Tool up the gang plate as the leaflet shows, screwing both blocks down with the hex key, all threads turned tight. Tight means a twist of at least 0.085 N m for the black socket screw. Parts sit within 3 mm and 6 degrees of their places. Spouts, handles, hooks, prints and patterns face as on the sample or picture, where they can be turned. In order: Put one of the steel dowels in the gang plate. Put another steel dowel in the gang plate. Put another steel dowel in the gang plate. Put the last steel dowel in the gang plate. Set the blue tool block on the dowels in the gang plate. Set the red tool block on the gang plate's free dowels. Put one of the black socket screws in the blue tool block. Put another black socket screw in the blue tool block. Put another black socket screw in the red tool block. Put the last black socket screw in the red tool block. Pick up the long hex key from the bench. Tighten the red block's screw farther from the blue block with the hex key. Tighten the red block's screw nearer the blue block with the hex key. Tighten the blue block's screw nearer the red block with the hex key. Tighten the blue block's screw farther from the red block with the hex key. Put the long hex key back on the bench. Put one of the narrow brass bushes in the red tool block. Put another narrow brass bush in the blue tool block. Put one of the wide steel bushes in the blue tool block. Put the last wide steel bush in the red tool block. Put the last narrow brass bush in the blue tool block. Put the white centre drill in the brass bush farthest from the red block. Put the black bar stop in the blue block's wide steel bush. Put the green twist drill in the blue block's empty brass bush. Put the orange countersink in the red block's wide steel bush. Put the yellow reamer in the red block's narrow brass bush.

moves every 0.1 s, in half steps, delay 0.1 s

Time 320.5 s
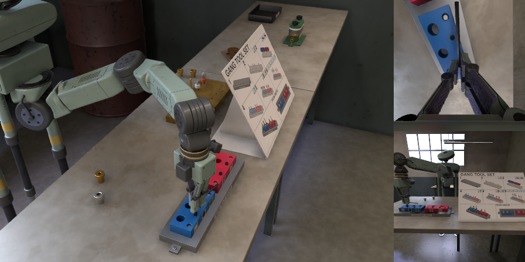C534 R496669422500600499566500425003e454620502

R501506496500622500500
R501506496500624500500
R500506496498624499500
R500506496498622499500
R500506496500624500500
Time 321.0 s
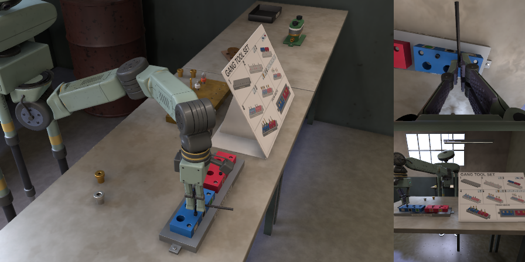C534 R496669422500600500464500407003e456625501

R498506495500622500500
R498506495500624500500
R497506497500622500500
R495506496499624502500
R495506496499624502500
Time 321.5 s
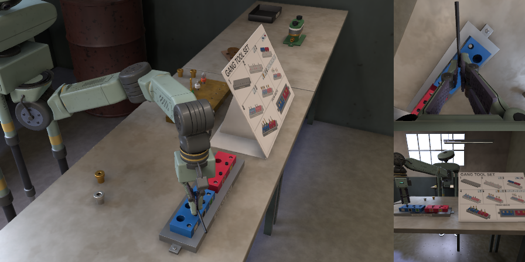C534 R496669421501600500401501490003e457628500

R494506498499624502500
R494506498499624502500
R496506500499624502500
R496506500499622502500
R496506500500624500500
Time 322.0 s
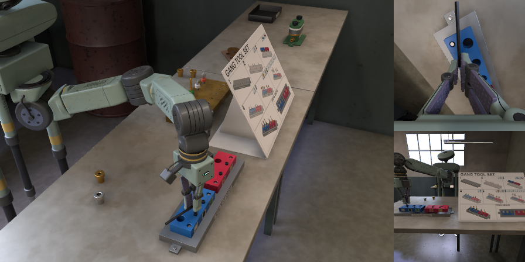C534 R495669421501600499455501590003e458631501

R496506500500624500500
R497504503501624503500
R497502503501616503500
R497494501502570501500
R497488501502516501500
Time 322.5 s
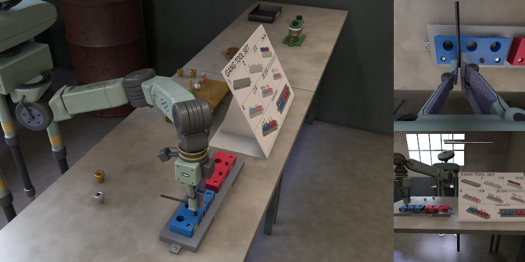C534 R495669422500600499549501587003e458632501

R496488499499454502500
R497494497499408502500
R501500496500384500500
R501500496500378500500
R501500498500382500500
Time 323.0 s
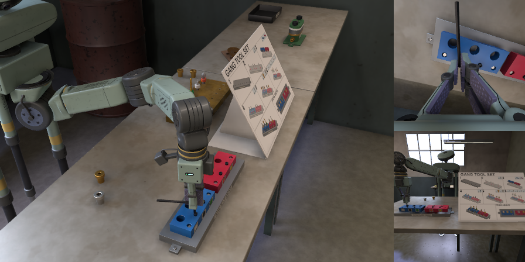C534 R495667421500600500504500600003e458631500

R503500499499380502500
R503500497499378502500
R503500499500380500500
R503500499500382500500
R503500499500382500500
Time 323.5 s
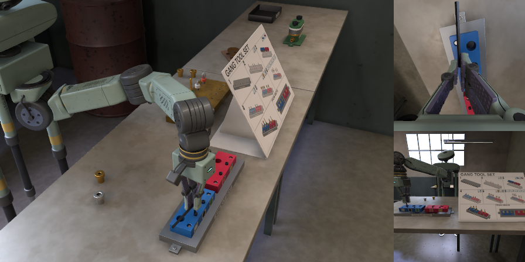C534 R495667421500600500413500550003e457628500

R504500501500378500500
R502500501500382500500
R503498503499380502500
R503500503499380502500
R501500503500380500500
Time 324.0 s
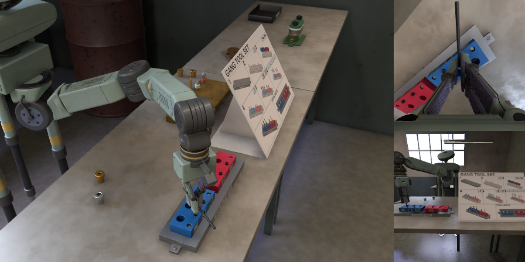C534 R496667421500600500416500446003e456626500

R501500503500380500500
R499498502500380500500e499494504
R500500504500378500500
R499500504500378500500
R499500504499378502500
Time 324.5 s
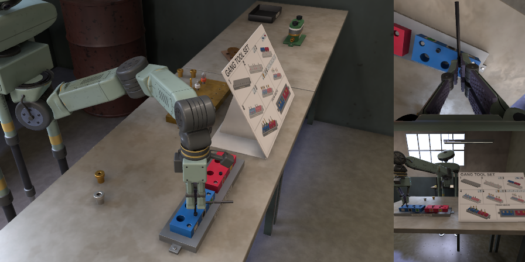C534 R496667421500600499508499400003e455623501

R497500503499380502500
R497500501499380502500
R497502501502378501500
R497504501500390500500
R498510499500430500500
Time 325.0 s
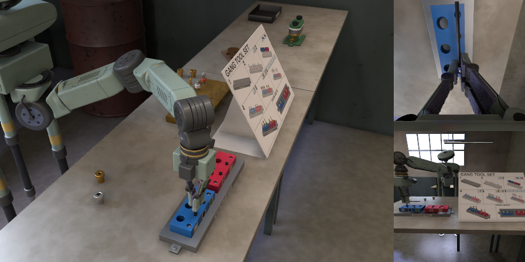C534 R495667422500600499593500463003e454619502

R500512500
R500512500
hold
hold
R502506501502550501500
